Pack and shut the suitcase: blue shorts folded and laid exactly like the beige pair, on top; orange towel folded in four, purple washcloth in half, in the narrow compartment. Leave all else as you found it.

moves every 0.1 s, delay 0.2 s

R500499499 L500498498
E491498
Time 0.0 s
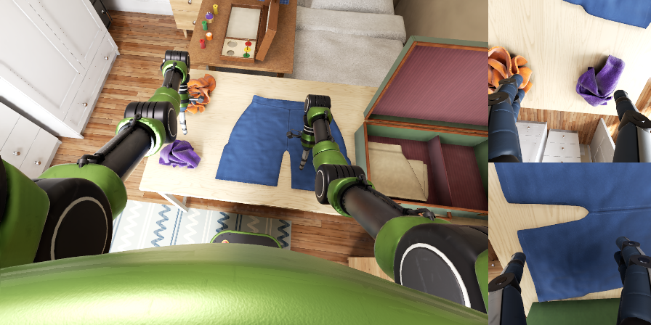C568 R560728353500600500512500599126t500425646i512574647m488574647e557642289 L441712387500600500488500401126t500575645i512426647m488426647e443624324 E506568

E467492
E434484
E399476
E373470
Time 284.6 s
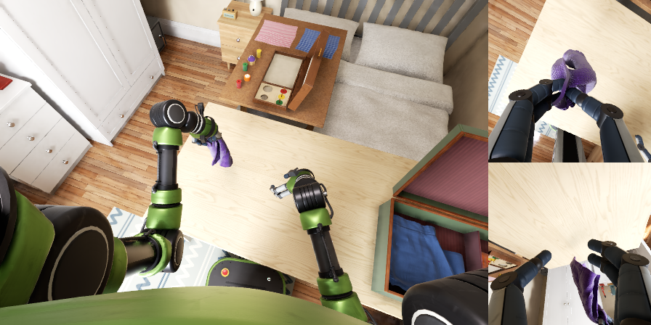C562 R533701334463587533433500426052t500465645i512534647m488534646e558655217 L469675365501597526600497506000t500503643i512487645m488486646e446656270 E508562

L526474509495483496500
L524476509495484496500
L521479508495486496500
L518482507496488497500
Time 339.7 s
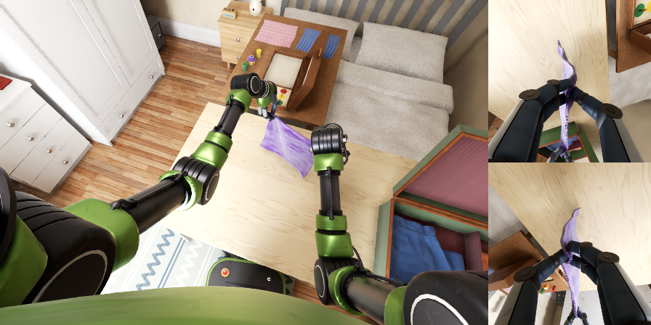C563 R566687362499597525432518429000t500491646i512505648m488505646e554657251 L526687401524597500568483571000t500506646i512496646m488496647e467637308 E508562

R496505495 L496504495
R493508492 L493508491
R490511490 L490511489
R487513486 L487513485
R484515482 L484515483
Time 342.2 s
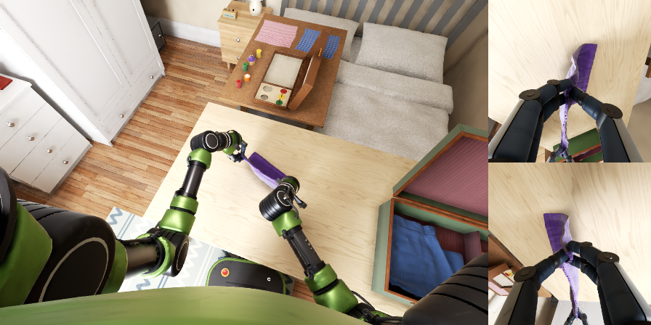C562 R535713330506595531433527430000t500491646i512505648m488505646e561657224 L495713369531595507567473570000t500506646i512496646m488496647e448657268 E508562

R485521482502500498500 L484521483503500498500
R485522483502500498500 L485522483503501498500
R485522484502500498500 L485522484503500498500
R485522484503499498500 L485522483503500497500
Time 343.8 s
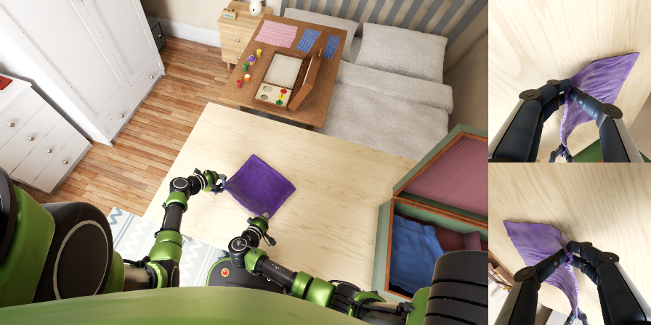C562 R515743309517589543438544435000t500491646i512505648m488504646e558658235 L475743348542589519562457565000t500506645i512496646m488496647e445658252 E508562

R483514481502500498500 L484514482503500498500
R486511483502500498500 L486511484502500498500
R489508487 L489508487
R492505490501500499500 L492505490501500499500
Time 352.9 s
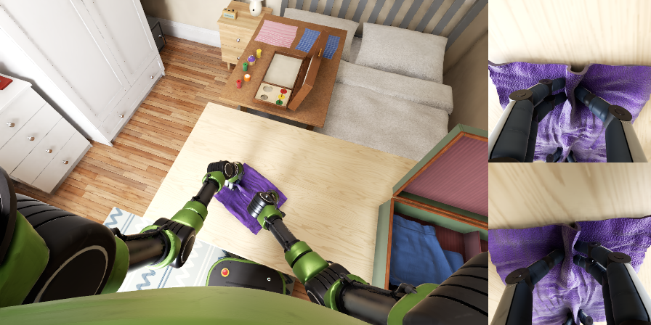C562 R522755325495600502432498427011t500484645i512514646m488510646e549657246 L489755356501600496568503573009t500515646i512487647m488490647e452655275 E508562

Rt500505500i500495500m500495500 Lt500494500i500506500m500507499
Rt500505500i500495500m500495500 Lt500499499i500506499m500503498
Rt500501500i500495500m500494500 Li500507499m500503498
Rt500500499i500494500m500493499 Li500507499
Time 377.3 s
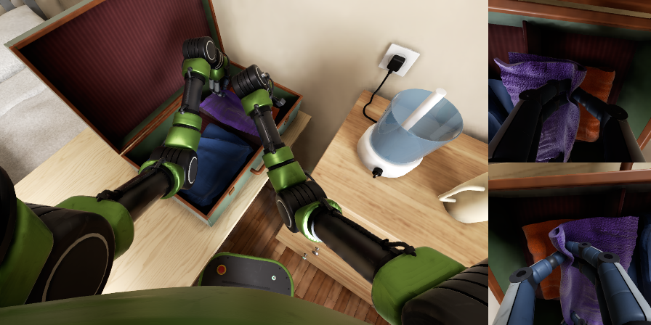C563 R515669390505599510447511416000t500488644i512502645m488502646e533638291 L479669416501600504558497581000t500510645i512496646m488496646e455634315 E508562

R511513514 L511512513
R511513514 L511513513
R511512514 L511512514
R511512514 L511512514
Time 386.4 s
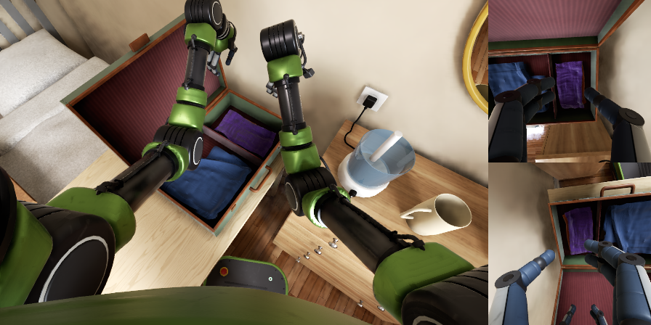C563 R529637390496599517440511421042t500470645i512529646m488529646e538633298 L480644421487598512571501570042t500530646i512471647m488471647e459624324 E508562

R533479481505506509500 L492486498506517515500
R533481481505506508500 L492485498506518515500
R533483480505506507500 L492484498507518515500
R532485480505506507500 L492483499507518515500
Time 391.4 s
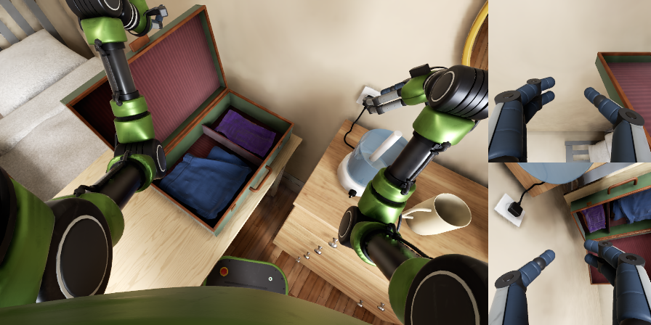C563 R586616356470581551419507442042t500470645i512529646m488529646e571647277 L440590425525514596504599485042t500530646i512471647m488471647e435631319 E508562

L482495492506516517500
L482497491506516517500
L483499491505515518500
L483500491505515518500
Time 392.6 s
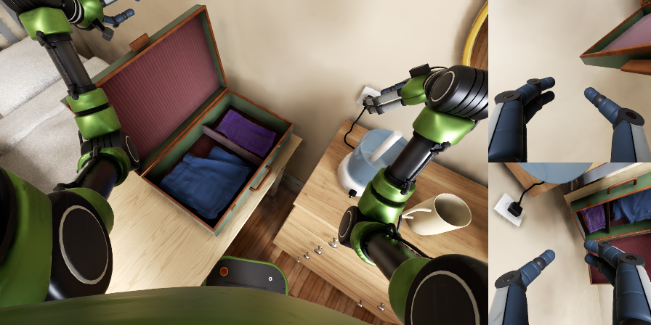C563 R586616356470581551419507442042t500470645i512529646m488529646e571647277 L423592418563527573447583515042t500530646i512471647m488471647e419625320 E508562

L485511491500516518500
L484512491499516517500
L484513490499516517500
L484513490499517517500
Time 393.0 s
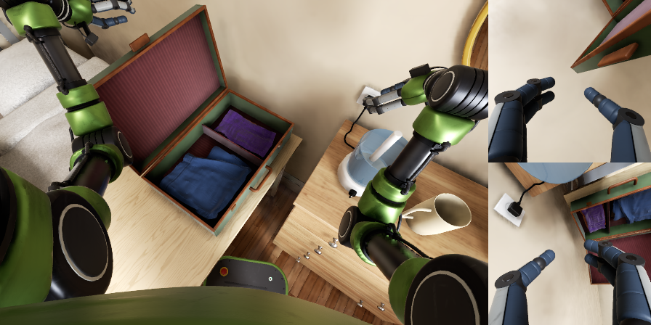C563 R586616356470581551419507442042t500470645i512529646m488529646e571647277 L417596415569541560435571527042t500530646i512471647m488471647e415623321 E508562

L484514490498517517500
L484513490498517516500
L485512490498515515500
L486509491498513513500
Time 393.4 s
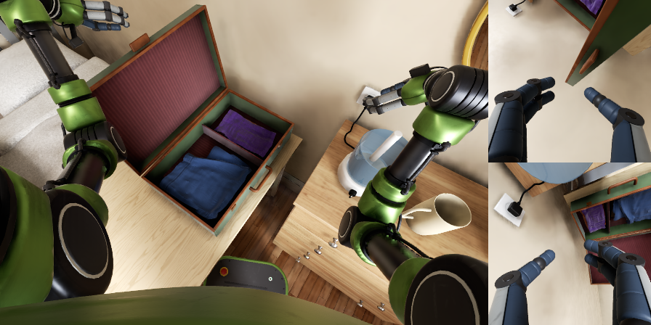C563 R586616356470581551419507442042t500470645i512529646m488529646e571647277 L412601412570555546429558540042t500530646i512471647m488471647e413620322 E508562

L489507492498510510500
L492505494498507507500
L496502496499504504500
L499500497500502502500
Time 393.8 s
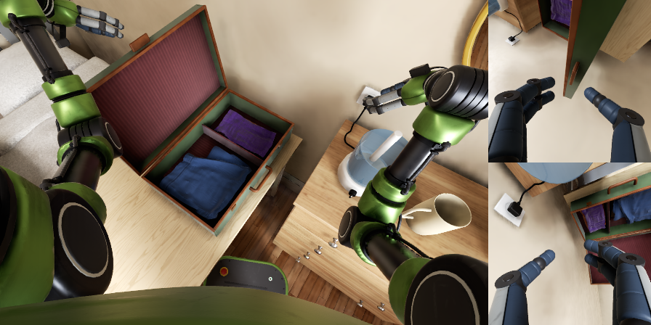C563 R586616356470581551419507442042t500470645i512529646m488529646e571647277 L407605409567566534428548549042t500530646i512471647m488471647e411617323 E508562

hold
hold
hold
hold
hold
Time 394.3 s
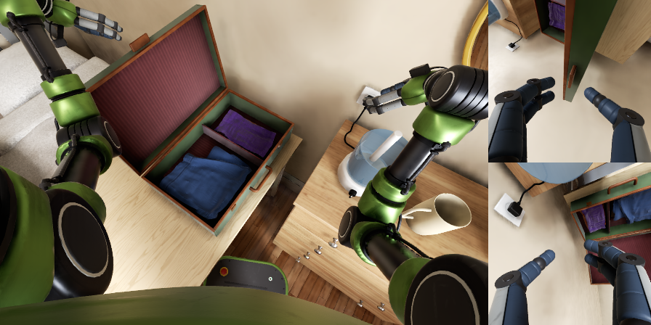C563 R586616356470581551419507442042t500470645i512529646m488529646e571647277 L406606409566568532428547551042t500530646i512471647m488471647e410616323 E508562

R502500498 L502499499
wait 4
L502500499t500495500i500505500m500506500
L504502500
L506505502t500495500i500505500m500506500
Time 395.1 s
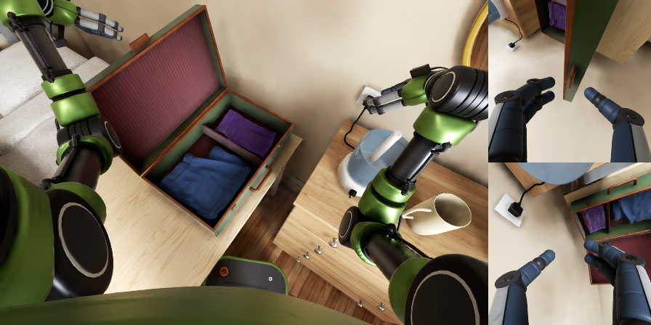C563 R586616356470581551419507442042t500470645i512529646m488529646e571647277 L406606409566568532428547551042t500530646i512471647m488471647e410617323 E508562

L508507503t500497499m500503499
L510509504t500488496i500509497m500509497
L511511505t500496499i500503499m500504499
L512512506t500491497i500508498m500508498
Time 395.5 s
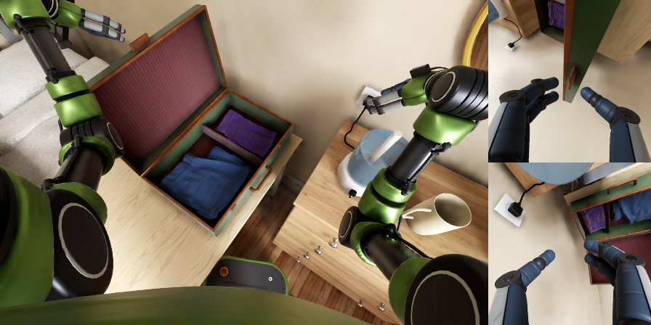C563 R586616356470581551419507442042t500470645i512529646m488529646e571647277 L408608410566568532428547551030t500524645i512476647m488478646e412617323 E508562

L512512507t500505502i500497501m500496501
L513512506
L513512506i500496502
L511511505i500498501m500498501
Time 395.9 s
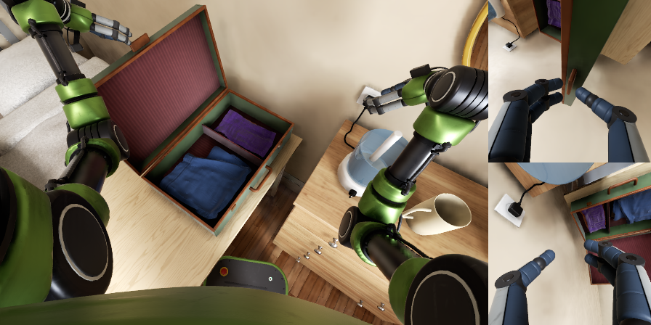C563 R586616356470581551419507442042t500470645i512529646m488529646e571647277 L412612412566568532428547551020t500519644i512481645m488482645e414619323 E508562

L510509504
L508507503
L506505502
hold
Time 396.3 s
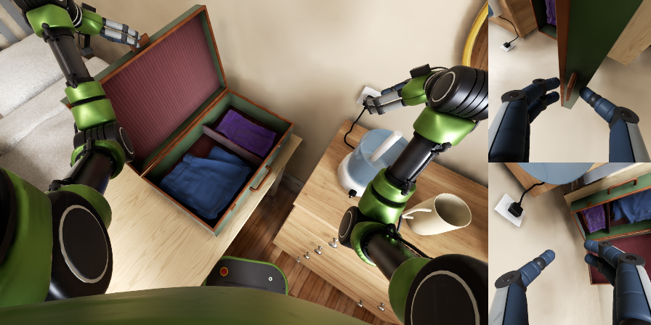C563 R586616356470581551419507442042t500470645i512529646m488529646e571647277 L415616414566568532428547551028t500523645i512478647m488478647e417621323 E508562

hold
L501500499
R501500499
Lt500500501
hold
Lt500496501i500505500m500505500
Lt500495500
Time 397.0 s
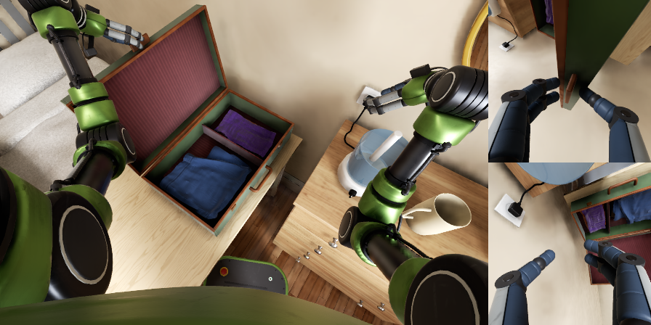C563 R586616356470581551419507442042t500470645i512529646m488529646e571647277 L416617415566568532428547551027t500522645i512478647m488478647e418621323 E508562

L502501499t500495500i500505500m500505500
Lt500494500i500505500m500505500
L501500498t500495500i500505500m500505500
Lt500495500i500505500m500505500
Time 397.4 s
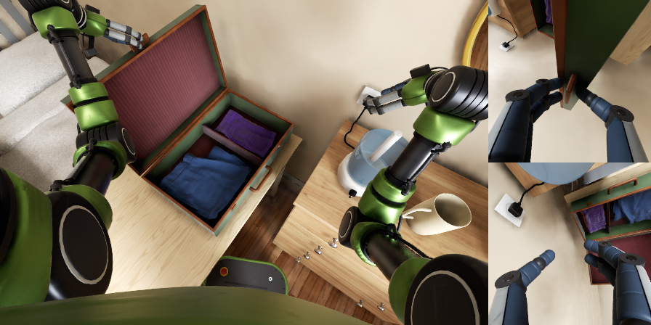C563 R586616356470581551419507442042t500470645i512529646m488529646e571647277 L416617415566568532428547551017t500517645i512483647m488483647e418621323 E508562

Lt500495500i500505500m500505500
Lt500497500i500505500m500502500
Lt500500499i500505500m500500499
Lt500501499i500505500m500500499
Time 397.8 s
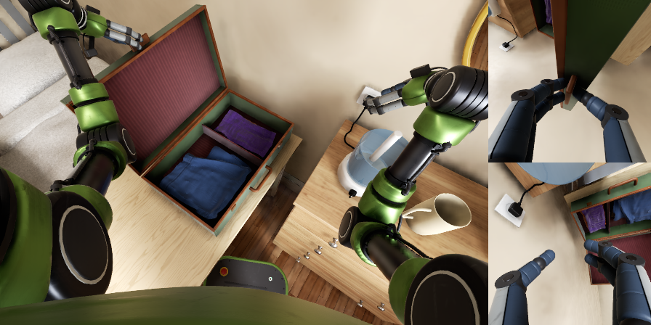C563 R586616356470581551419507442042t500470645i512529646m488529646e571647277 L417618415566568532428547551007t500512646i512489647m488487647e418621323 E508562

Li500506499
Lt500488496i500508496m500509497
Lt500478490i500516492m500517493
Lt500471483i500521488m500523489
Lt500473484i500521488
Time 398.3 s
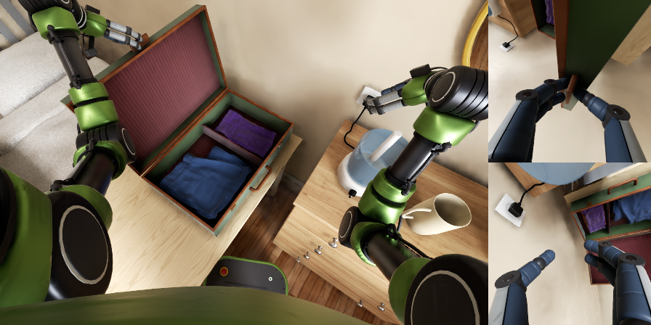C563 R586616356470581551419507442042t500470645i512529646m488529646e571647277 L417617415566568532428547551007t500514645i512491647m488487647e418621323 E508562

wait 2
L503498497501500501500i500521489
L506497494501500502500
L510496491502500503500
L514495488503500504500
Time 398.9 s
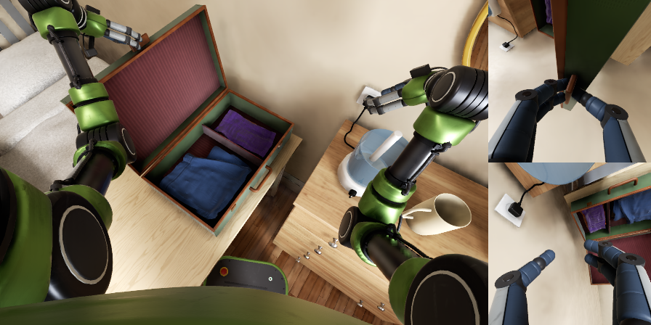C563 R586616356470581551419507442042t500470645i512529646m488529646e571647277 L417617415566568532428547551002t500510644i512493646m488489646e418621322 E508562

L519494485504500505500
L523493483504500506500
L525493481505500507500
L525494481505500507500
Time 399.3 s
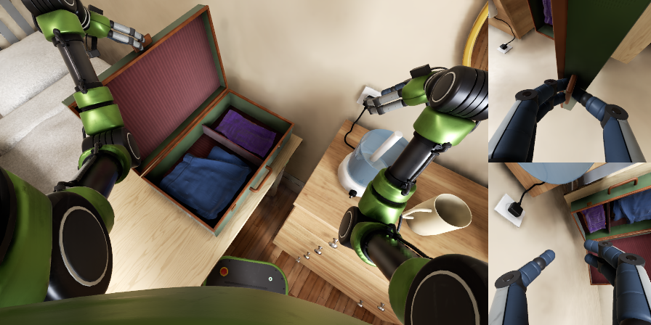C563 R586616356471581551419507442042t500470645i512529646m488529646e571647277 L420616412564569534426542552002t500510644i512493646m488489646e420624321 E508562

L525494481505500507500
L525495482505500507500t500477487i500518491m500520491
L525496482505500507500t500474485i500520489m500522489
L525497482505500507500
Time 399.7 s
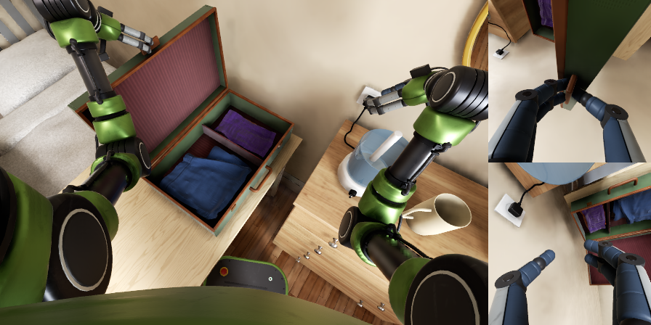C563 R586616356470581551419507442042t500470645i512529646m488529646e571647277 L428615407558572538423533554002t500510644i512493646m488489646e426630318 E508562

L525497482505501507500
L525498482504501507500t500477487i500518491m500521490
L525499482504500507500m500520491
L525499482505500507500t500480490i500515493m500517492
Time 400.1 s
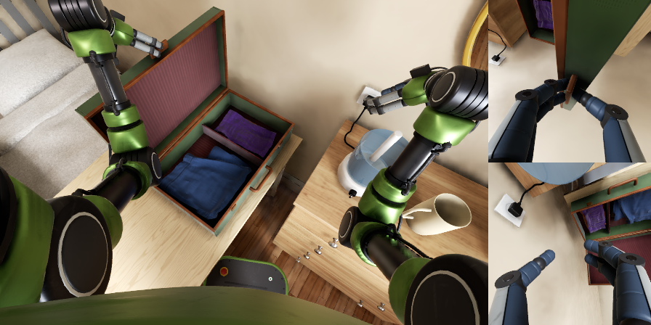C563 R586616356470581551419507442042t500470645i512529646m488529646e571647277 L436614402552574542421523556002t500510644i512493646m488489646e432635314 E508562

L525500482505500507500t500478488i500517492m500520491
L525501482505500507500t500475486i500519490m500522489
L525502482505500507500t500474485i500520490m500523489
L525502482505500507500
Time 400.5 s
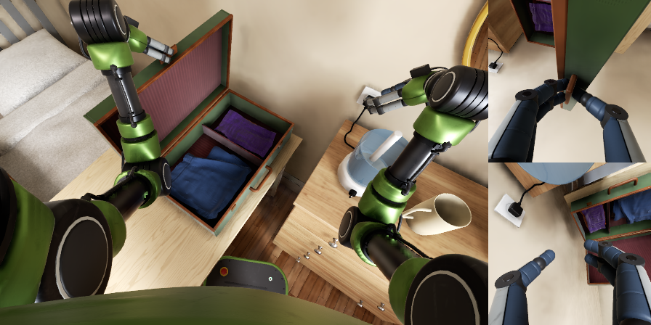C563 R586616356470581551419507442042t500470645i512529646m488529646e571647277 L444614396545576546419513557002t500510644i512493646m488489646e438639310 E508562

L525503482505500506500
L524504482505500506500
L524504483505500506500
L524505483505500507500
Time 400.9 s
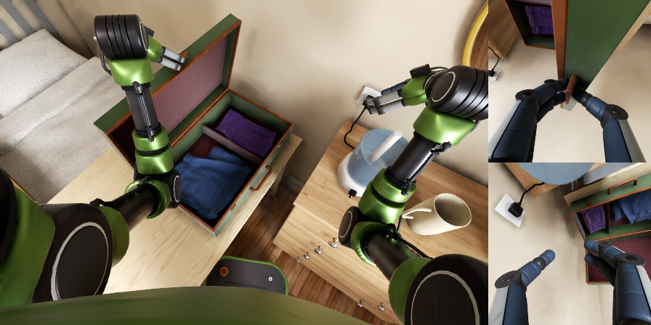C563 R586616356470581551419507442042t500470645i512529646m488529646e571647277 L451615390539577551418503558002t500510644i512493646m488489646e444643304 E508562

L524506483505500507500
L524506483505500507500
L524507483505500507500
L524508484505500507500
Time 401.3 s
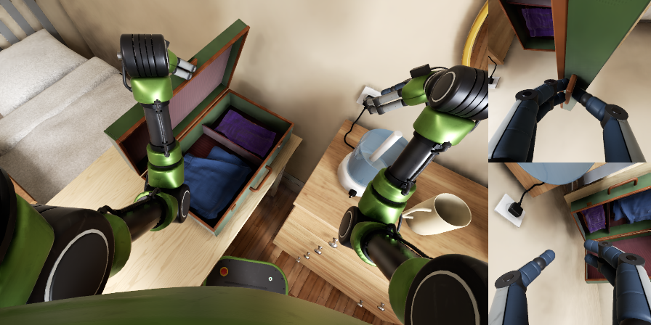C563 R586616356470581551419507442042t500470645i512529646m488529646e571647277 L459617385533576555419493558002t500510644i512493646m488489646e450647296 E508562

L524508484505500507500
L523509484505500507500
L523510484505500506500
L523511484505500506500
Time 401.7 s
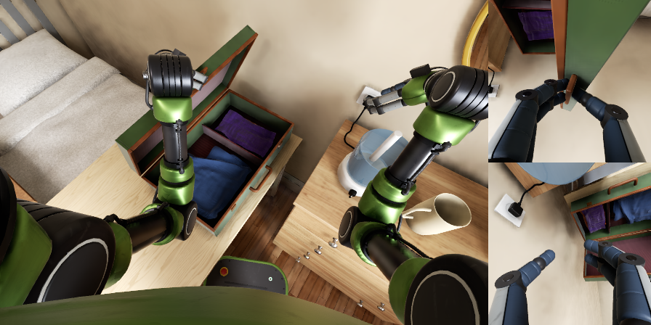C563 R586616356470581551419507442042t500470645i512529646m488529646e571647277 L466620380526576560420483557002t500510644i512493646m488489646e454651288 E508562

L523511484505500506500
L523512485505500507500
L522513485505500507500
L522513486505500507500
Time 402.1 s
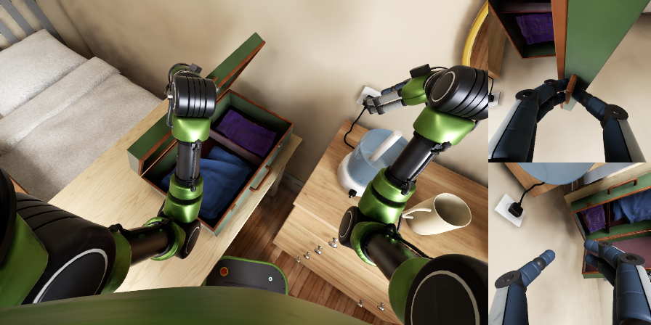C563 R586616356470581551419507442042t500470645i512529646m488529646e571647277 L473624375521574564421474556002t500510644i512493646m488489646e455654278 E508562

L520512487504500506500i500519490m500523488
L517511489504500505500
L514508491
L511506494502501502500
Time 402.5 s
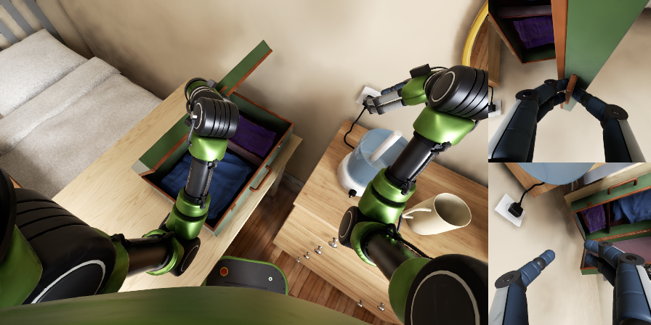C563 R586616357470581551419507442042t500470645i512529646m488529646e571647277 L480629370514572568424464554002t500510644i512493646m488489646e454656270 E508562

L507503496501500501500
L504500498501500501500
hold
hold
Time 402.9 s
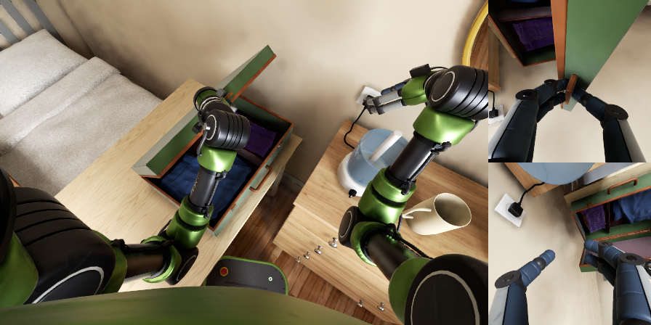C563 R586616357470581551419507442042t500470645i512529646m488529646e571647278 L483632368512570570425460553002t500510644i512493646m488489646e453657266 E508562

hold
L503499499
L504501498501500500500
L507503496502500501500
L508504495502500502500
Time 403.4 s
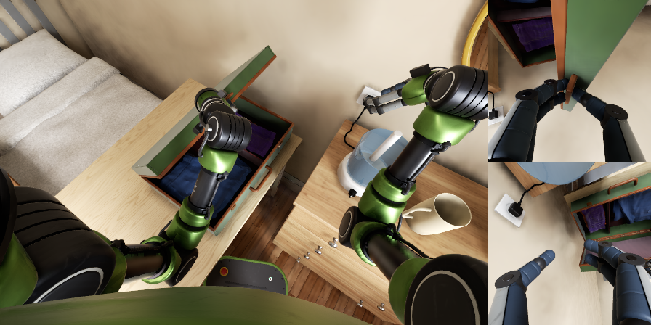C563 R586616357470581551419507442042t500470645i512529646m488529646e571647277 L484632367511570570426459553002t500510644i512493646m488489646e453657266 E508562

L510506494502500503500
L512508493503500503500
L514511491503500504500
L516513490504500505500
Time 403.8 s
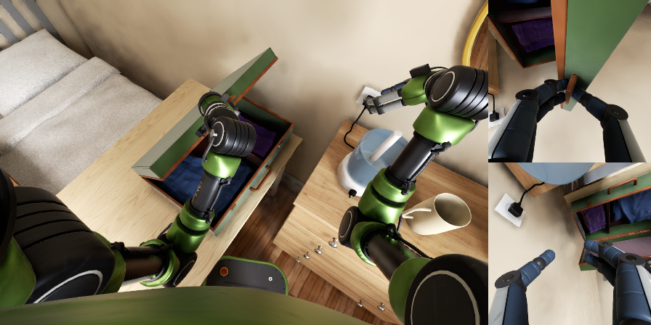C563 R586616357470581551419507442042t500470645i512529646m488529646e571647277 L485633366510569572427456552002t500510644i512493646m488489646e452657264 E508562

L517515489504500506500
L519517488505500506500m500524487
L519519488505500506500
L519520488505500506500
